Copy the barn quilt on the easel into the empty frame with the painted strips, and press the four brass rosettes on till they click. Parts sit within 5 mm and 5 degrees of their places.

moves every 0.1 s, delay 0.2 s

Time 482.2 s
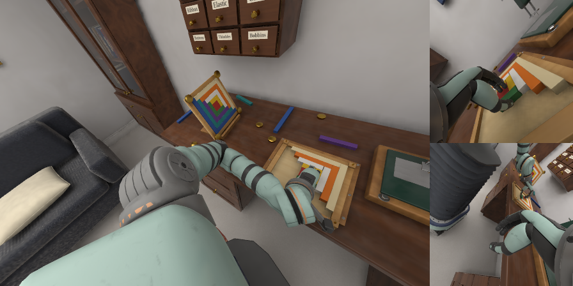C546 R597610199500600500449500586026t513520604i520559605m506559605e570560117 L551621305523593528441536428026t513480604i520442605m505441605e476601331 E560541

L499484517498500502500
L498481531496500505500t500503500i500497500m500497500e498464529
L492485538493502510500e490453535
L484490538490502514500e482453532
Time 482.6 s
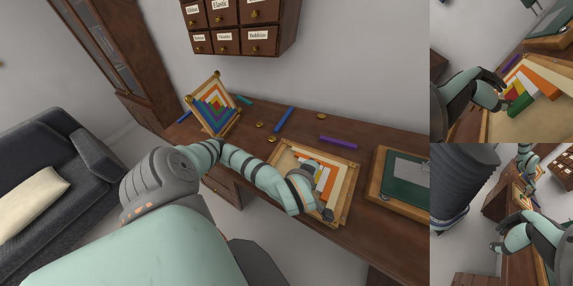C546 R597610199500600500449500586026t513520604i520559605m506559605e570560117 L551615313519595525439531427026t513480604i520441605m505441605e475595337 E560541

L476492533488500512500
L471493528487499509500
L475495526490498505500
L483497524493497502500
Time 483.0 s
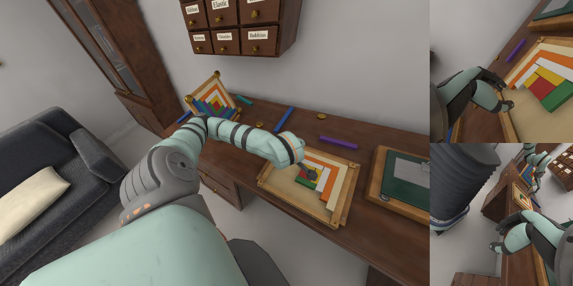C546 R597610199500600500449500586026t513520604i520559605m506559605e570560117 L543611326504599510435510425031t513483604i520439605m505438605e465580346 E560541

L490498518
L495499511499499500500
L497500505
hold
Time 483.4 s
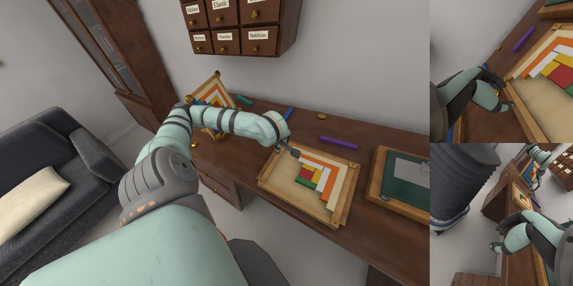C546 R597610199500600500449500586026t513520604i520559605m506559605e571560117 L537610335500600501436501423032t513483604i520439605m505438605e452569349 E560541

L498500499500500500500
hold
B500500501
B502503509
B504508524
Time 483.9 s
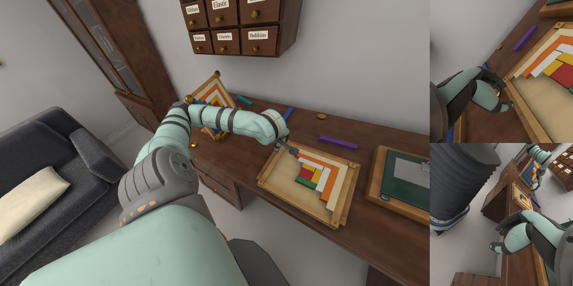C546 R597610199500600500449500586026t513520604i520559605m506559605e571560117 L536610336500600500437500423032t513483604i520439605m505438605e451568350 E560541

B506514541
B508518554
B509521561
B509522564
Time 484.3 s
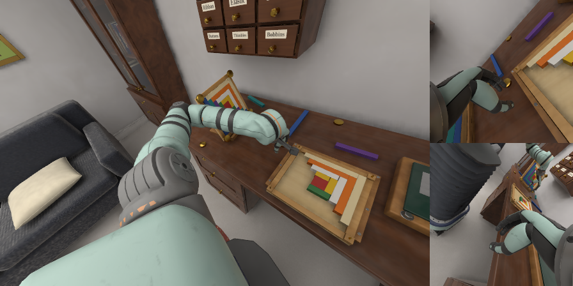C546 R597610199500600500449500586026t513520604i520559605m506559605e568560115 L536610337500600501436501423032t513483604i520439605m505438605e454568350 E560541

L498499499 B509521562
B508518555
B506514543
B503509528
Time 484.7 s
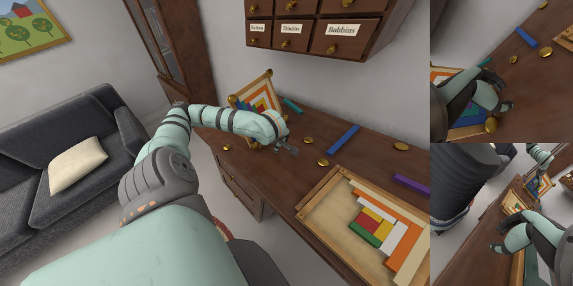C546 R597610199500600500449500586026t513520604i520559605m506559605e569560113 L536610336500600500437500423032t513483604i520439605m505438605e454568348 E560541

hold
hold
hold
hold
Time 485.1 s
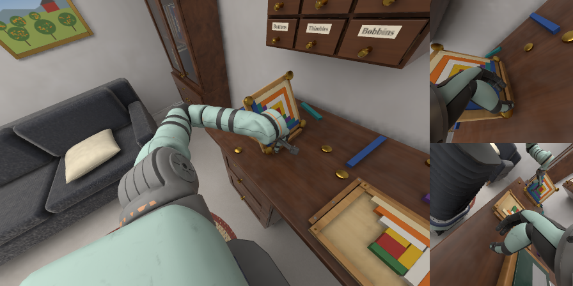C546 R597610200500600500449500586026t513520604i520559605m506559605e572561119 L537610337500600501436500423032t513483604i520439605m505438605e452568351 E560541

R498500501
hold
hold
R498500500
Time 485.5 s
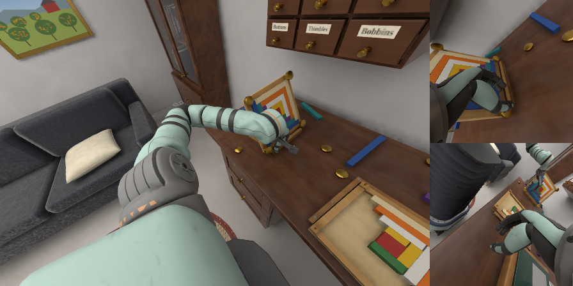C546 R598610200500600500449500586026t513520604i520559605m506559605e572561120 L537610338500600501436500423032t513483604i520439605m505438605e452569352 E560541

E491500
E467500
E434500
L498501500 E402500
E381500
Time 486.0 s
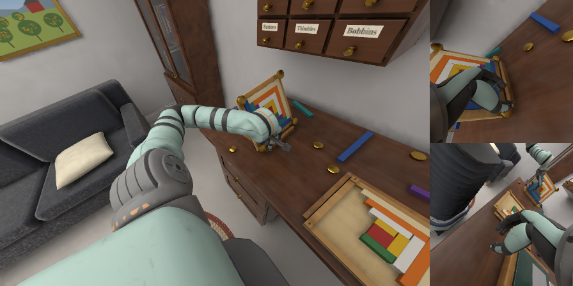C547 R600610213500600500439500579026t513520604i520559605m506559605e585561130 L524610342500600501446500416032t513483604i520439605m505438605e437568345 E553541

E374500
E383500
E407500
E442500
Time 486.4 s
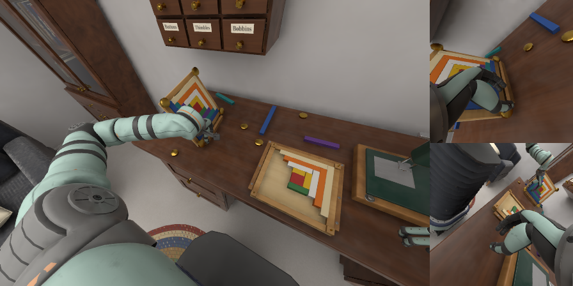C552 R597609260500600500410500544026t513520604i520559605m506559605e620560179 L471608341500600500490500401032t513483604i520439605m505438605e392567305 E527541

hold
hold
hold
hold
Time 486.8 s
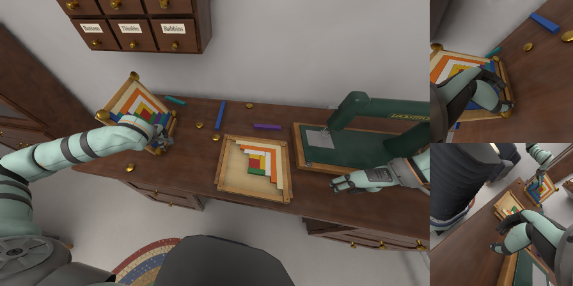C554 R586608284500600500402500520026t513520604i520559605m506559605e629559211 L444608330500600500515500401032t513483604i520439605m505438605e376566276 E512541

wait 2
L493497502
L487492505
L481479506
L477464507500501500500
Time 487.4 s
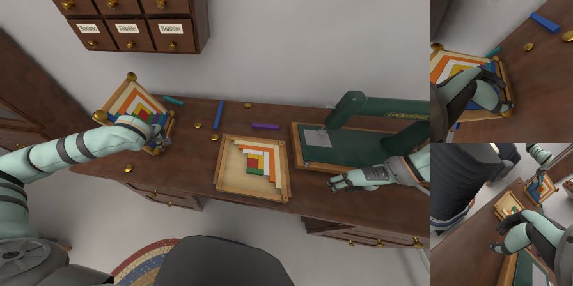C554 R586608284500600500402500519026t513520604i520559605m506559605e629559212 L442607331500600500516501401032t513483604i520439605m505438605e375566275 E511541

L477454506499504499500
L477451504498507499500
L477454501497510499500e495468489
Re499505506 L476458500497512499500e497477488
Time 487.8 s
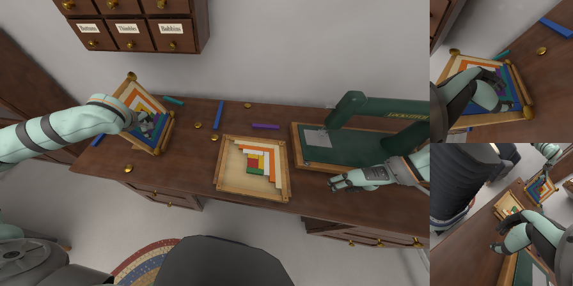C554 R586608284500600500402500519026t513520604i520559605m506559605e629559212 L434592334500600500513500401032t513483604i520439605m505438605e371551270 E511541

L476463499497513499500e498491492
L477468498496514499500e499505499
L475469499496517499500e500505502
L472471499497519500500e501499502
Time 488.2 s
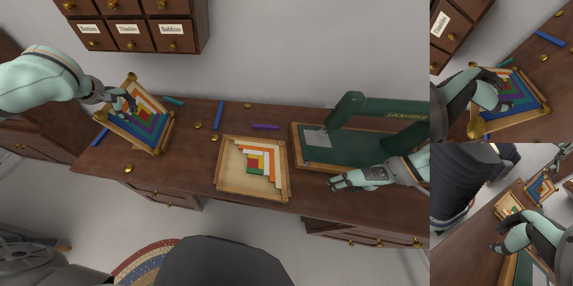C554 R586608284500600500402500519026t513520604i520559605m506559605e629559212 L426573336501600495495495400032t513483604i520439605m505438605e368536262 E511541

L469476499497520500500e502500505
L465483501496520500500e504499510
L460491503495519501500
L456500504496518502500
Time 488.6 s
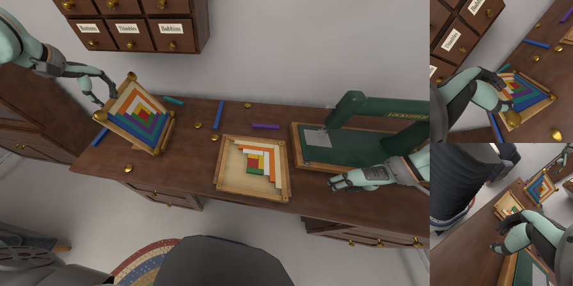C554 R586608284500600500402500519026t513520604i520559605m506559605e629559212 L415560337499599489467489406032t513483604i520439605m505438605e367539261 E511541

L452511506497515502500
L450521509498510502500
L452531512499503501500
L457538514501496501500
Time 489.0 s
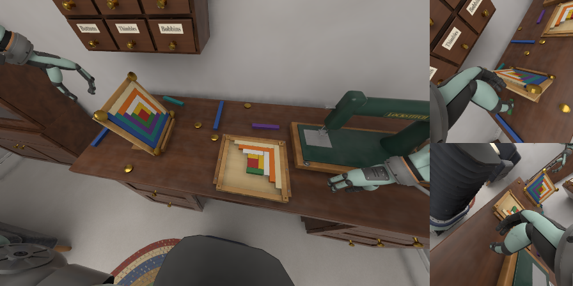C554 R586608284500600500402500519026t513520604i520559605m506559605e629559212 L397558341495598483443483419032t513483604i520439605m505438605e368541263 E511541

L466543516503489501500
L474547518504484500500
L483548519505480501500
L491548519505477501500
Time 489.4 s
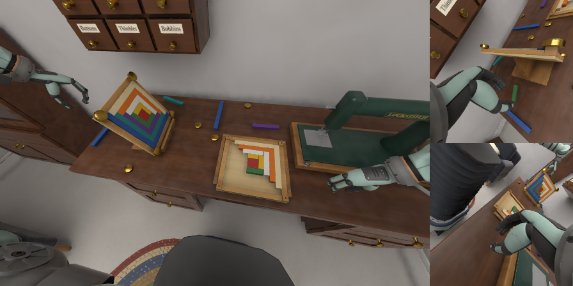C554 R586608284500600500402500519026t513520604i520559605m506559605e629559212 L379573348496599484447485417032t513483604i520439605m505438605e369550266 E511541

L497547518506476501500
L502546518506476501500
L506543517506477501500
L508540516506479502500
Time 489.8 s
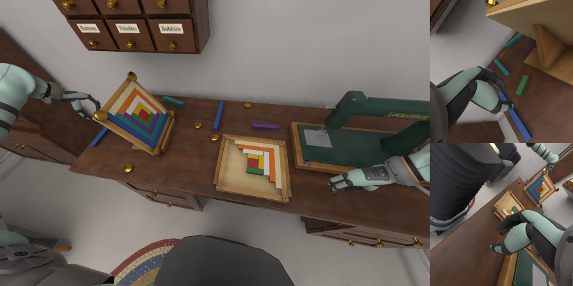C554 R586608284500600500402500519026t513520604i520559605m506559605e629559212 L374594357501599490476490403032t513483604i520439605m505438605e370562266 E511541

L509535513506483502500
L508528510505488501500
L505520506503492501500
L503513502
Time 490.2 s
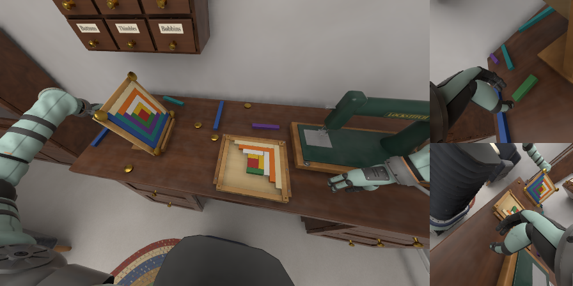C554 R586608284500600500402500519026t513520604i520559605m506559605e629559212 L377611364501600497507497400032t513483604i520439605m505438605e373571267 E511541

L501507500501499500500
hold
hold
hold
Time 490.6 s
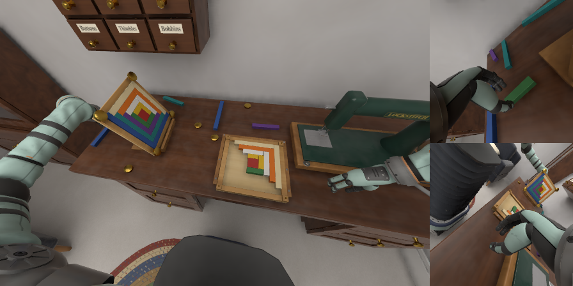C554 R586608284500600500402500519026t513520604i520559605m506559605e629559212 L379617367500600500515500401032t513483604i520439605m505438605e374574268 E511541

hold
L498502498
hold
L498501499
L498501499
hold
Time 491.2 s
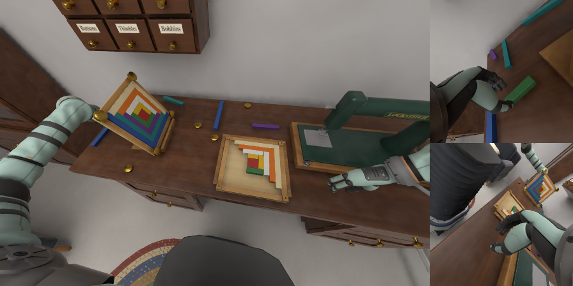C554 R586608284500600500402500519026t513520604i520559605m506559605e629559212 L378617367500600500515500401032t513483604i520439605m505438605e374574268 E511541

hold
L501505498500499500500
L503509498
L502512498
L501513498
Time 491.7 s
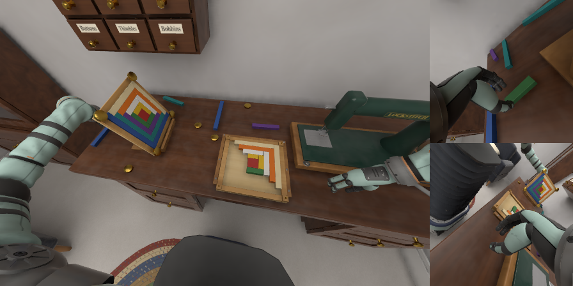C554 R586608284500600500402500519026t513520604i520559605m506559605e629559212 L379618367500600500515500401032t513483604i520439605m505438605e375575268 E511541

L499511499
L499507499
hold
L499502498
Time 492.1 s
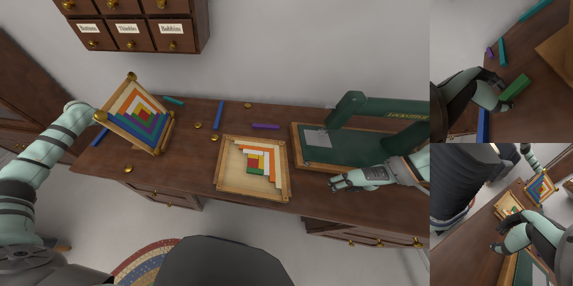C554 R586608284500600500402500519026t513520604i520559605m506559605e629559212 L380623367500600500516500401032t513483604i520439605m505438605e376577268 E511541

Lt500497500i500502500m500502500
Lt500491500i500507500m500508500
Lt500498500i500502500m500502500
Lt500493499i500502500m500502500
Lt500498500i500502500m500502500
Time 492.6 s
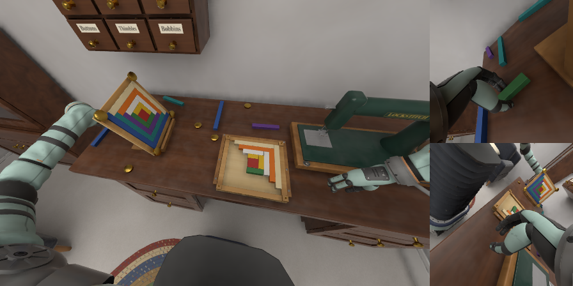C554 R586608284500600500402500519026t513520604i520559605m506559605e629559212 L380623367500600500516500401027t513480604i520441605m505440605e376577268 E511541

Lt500497500i500504500m500504500
Lt500498500i500504500m500504500
Lt500497500i500504500m500504500
Li500501500m500501500
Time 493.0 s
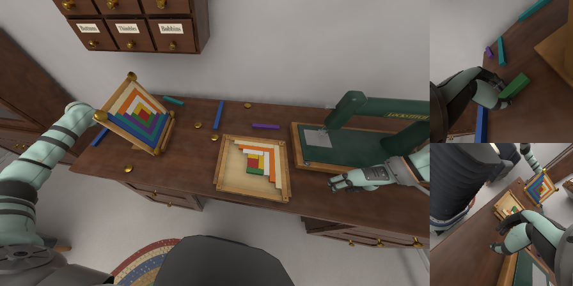C554 R586608284500600500402500519026t513520604i520559605m506559605e629559212 L380623367500600500516500401019t513476604i520444605m505444605e376577268 E511541

Lt501491498i500503499m500503499
Lt501485495i499506498m500506497
hold
Lt501485495i499509498m500508497
hold
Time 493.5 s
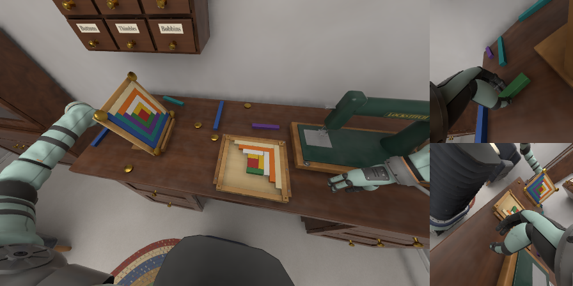C554 R586608284500600500402500519026t513520604i520559605m506559605e629559212 L380623367500600500516500401015t513474604i520446605m505446605e376577268 E511541

hold
L498494498500501500500
L497485496500504500500
L494472489500509500500
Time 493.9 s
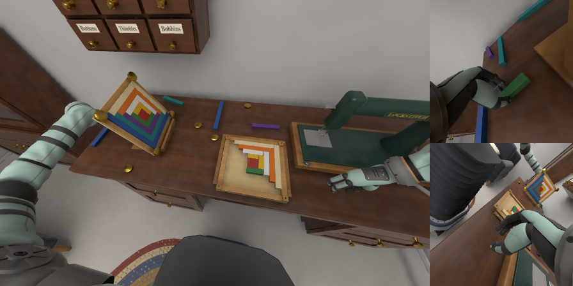C554 R586608284500600500402500519026t513520604i520559605m506559605e629559212 L380623367500600500516500401015t513474604i520446606m505446605e376577268 E511541

L490463482500513500500
L486464471500517500500
L485470462500521500500
L488477456501524501500e487488470
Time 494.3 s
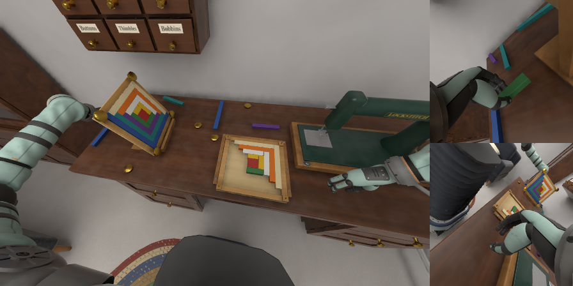C554 R586608284500600500402500519026t513520604i520559605m506559605e629559212 L377609361499600500500500400015t513474604i520447606m506446605e369567261 E511541

L493483452502526502500e490497468
L501490450502527502500e494505468
L510494450502528502500e497509470
L520498452503528502500
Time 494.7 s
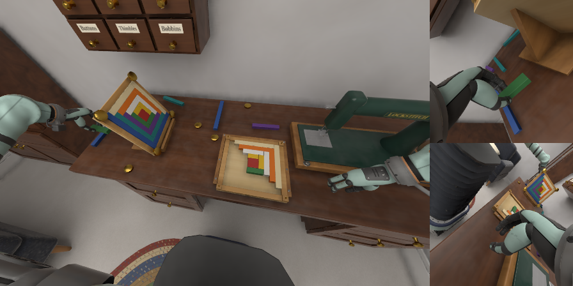C554 R586608284500600500402500519026t513520604i520559605m506559605e630559212 L373600345497600503468502405015t513474604i520447606m506446605e364564248 E511541

L530502455503528502500
L539504461503527501500
L546505466502525500500
L551506470501523499500
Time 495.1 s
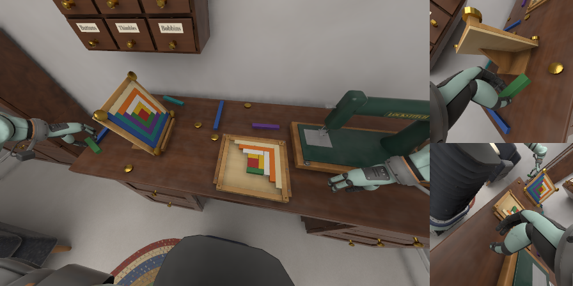C554 R586608284500600500402500519026t513520604i520559605m506559605e630559212 L384598322495599511428504430015t513474604i520447606m506446605e364571229 E511541

L554508474501522499500
L556508478501521499500e502506515
L557508482500520499500
L558508485500518499500
